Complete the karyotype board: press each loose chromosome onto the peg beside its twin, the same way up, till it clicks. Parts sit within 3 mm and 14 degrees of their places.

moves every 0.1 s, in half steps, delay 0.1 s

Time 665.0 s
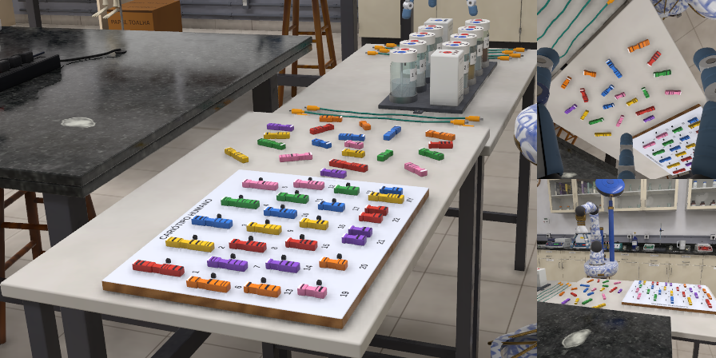C520 R592585743500600499495499400142t500418647i571541647m429541647e669512721

hold
R500494500
R500480500e500482500
R500462500e500464500
R500454500e500454500
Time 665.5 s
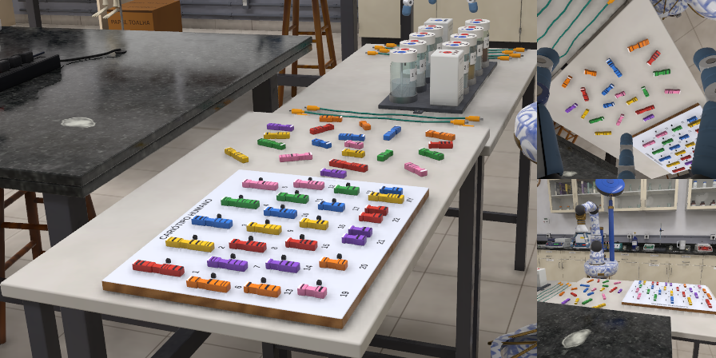C520 R592580743500600499495499400142t500418647i571541647m429541647e669508721

R500456500e500456500
R500466500e498460500
R500482500e498476500
hold
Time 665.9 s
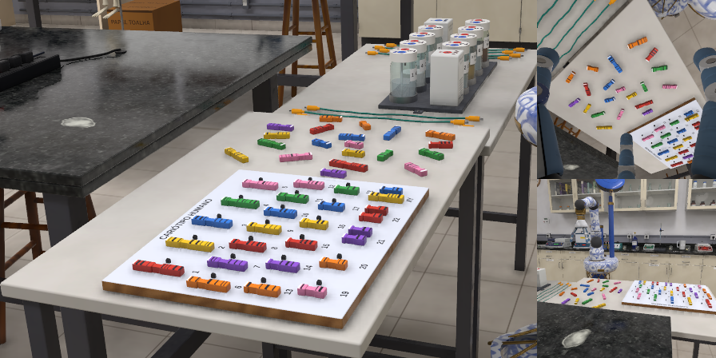C520 R592573743500600499495499400142t500418647i571541647m429541647e669500721

hold
hold
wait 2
B502504498
B505512493
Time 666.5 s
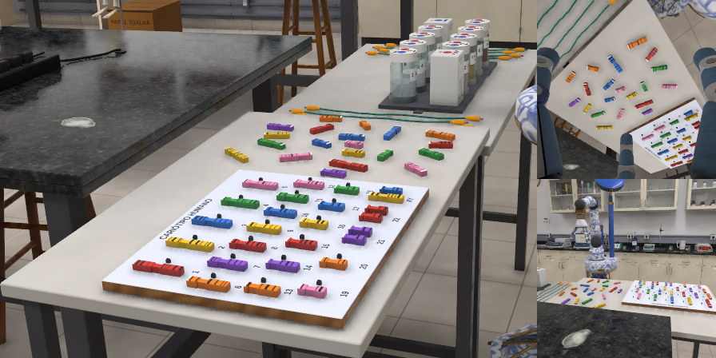C520 R592573743500600499495499400142t500418647i571541647m429541647e669500721

B509522487
B512532482
B516540477
B519548473
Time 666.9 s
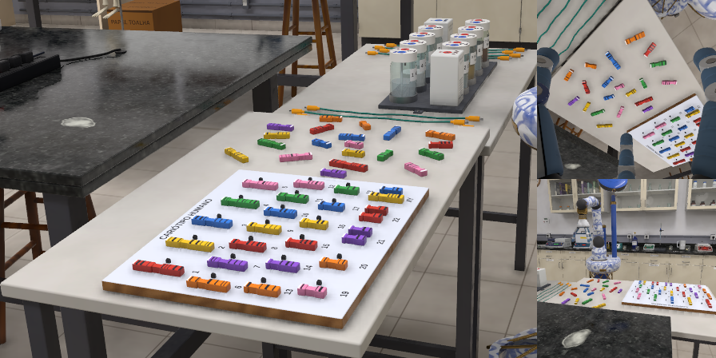C520 R589573739500600499491499400142t500418647i571541647m429541647e665500714

B523554469
B525559466
B526562464
B527564463
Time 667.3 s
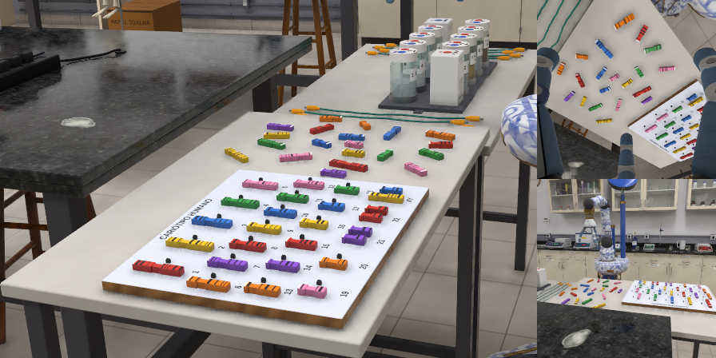C520 R581573725500600499483499401142t500418647i571541647m429541647e654500695

B528565463
B527564463
B526562464
B524558466
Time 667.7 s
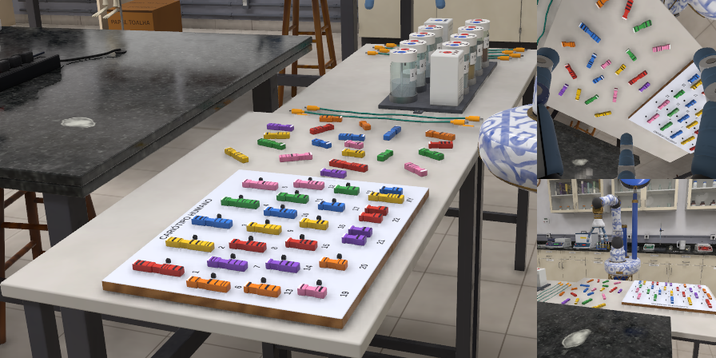C520 R567573709500600499471499404142t500418647i571541647m429541647e635500667

B522553470
B519546474
B516539478
B512531482
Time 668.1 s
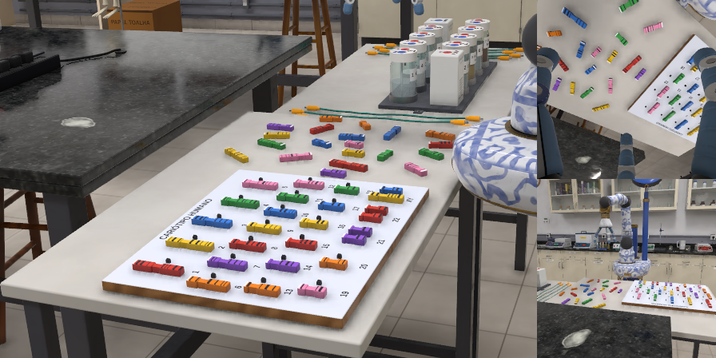C520 R557573698500600499463499407142t500418647i571541647m429541647e621500652

B508522487
B505511493
hold
hold
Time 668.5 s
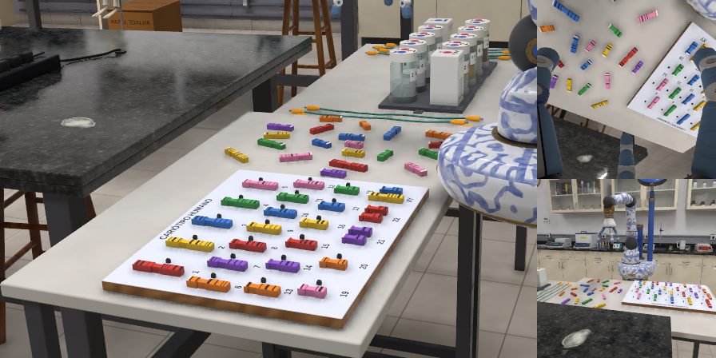C520 R553573695500600499460499408142t500418647i571541647m429541647e617500647

hold
hold
hold
hold
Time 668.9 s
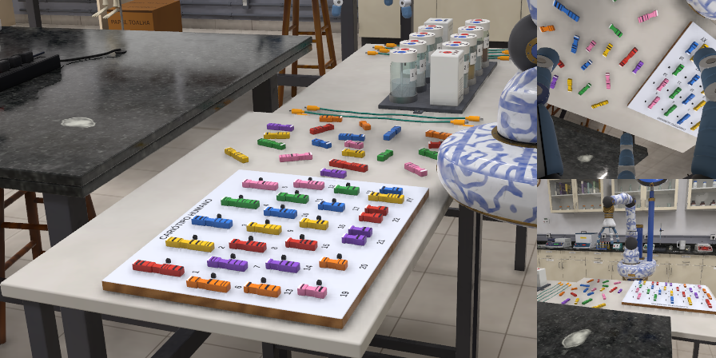C520 R553573695500600499460499408142t500418647i571541647m429541647e617500648

hold
R508516506500506500500t500503500i498499500m502499500
R517534513500512500500t500508500i493496500m507496500
R531558521500520500500t500512500i490494500m510494500
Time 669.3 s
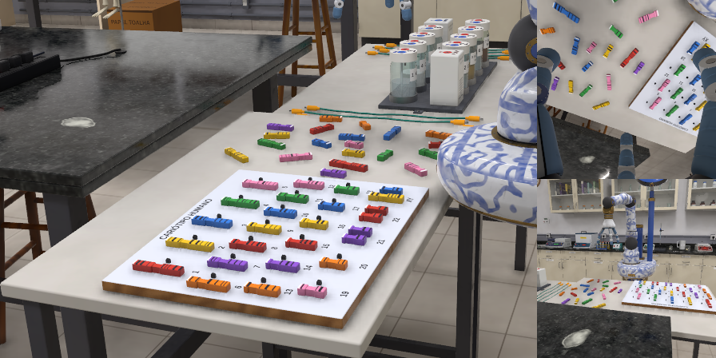C520 R554576696500600499457499410142t500420647i569540647m431540647e617500648

R540578528500526500500t500510500i491495500m509495500
R548592534500532500500t500508500i491495500m509495500
R551598537502534499500t500506500i491495500m509495500
R553600536502534499500t500505500i491495500m509495500
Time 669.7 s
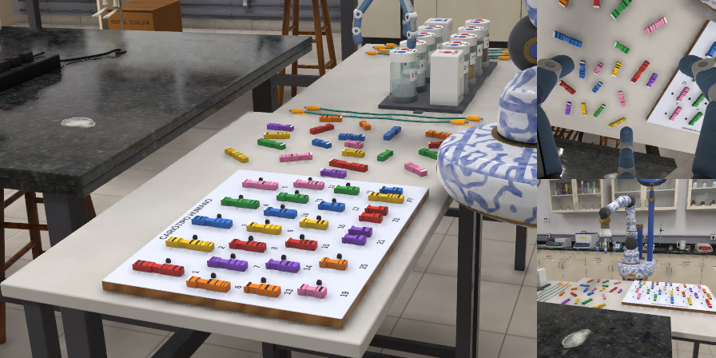C520 R562593702500600499440499420116t500434647i557533647m443533647e616501649

R553600536502534499500t500505500i491495500m509495500
R553602536502534499500t500507500i491495500m509495500
R553602536502534499500t500508500i491494500m509494500
R553602536502536499500t500508500i490494500m510494500
